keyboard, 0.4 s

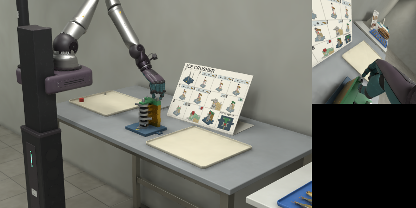R 6 644 2187, -1 100 0, 78 0 -63, 13, tips 15 27 124, 15 66 125, 7 44 74, -10 40 66, -21 39 60. Base. Camera 813, 0 30 95, 100 0 0

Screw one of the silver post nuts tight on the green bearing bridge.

> d1 q45
